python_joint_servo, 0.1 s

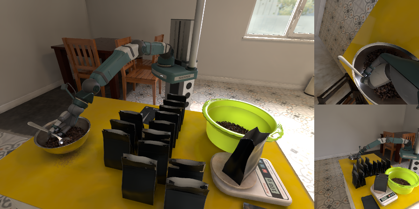R joints -27 73 43 13 157, 842 390 92, 76 65 -8, 14 -29 -95, 0, tips 14 39 124, 20 51 125, 3 53 125. Torso joints 489. Camera 728 980 487, -45 -74 -50, -86 51 3
arm.servo_j([-0.463, 1.275, 0.751, 0.235, 2.732])
arm.gripper.move(0.000)
arm.move_thumb(0.014, 0.039, 0.124)
arm.move_index(0.020, 0.051, 0.125)
arm.move_middle(0.003, 0.053, 0.125)
torso.move(0.489)

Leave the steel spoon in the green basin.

arm.servo_j([-0.468, 1.208, 0.863, 0.153, 2.876])
arm.move_thumb(0.015, 0.053, 0.119)
arm.move_index(0.020, 0.041, 0.121)
arm.move_middle(0.004, 0.048, 0.123)
